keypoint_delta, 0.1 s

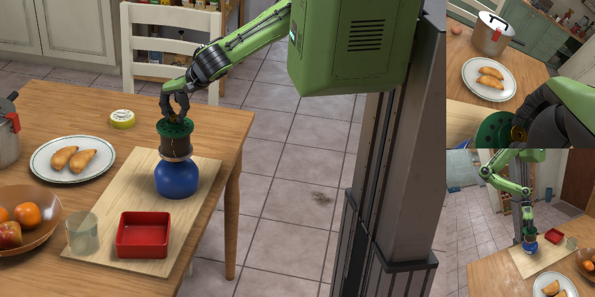R -114 842 1380, -4 100 3, -77 -5 64, 16, tips 15 32 123, 24 64 125, 6 63 124, -10 43 55. Base. Camera 1086, 1 56 83, 100 -1 0

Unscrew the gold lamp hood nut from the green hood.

R499502506491499505507501476t502518494i498491497m500493498r500500500 B500500500
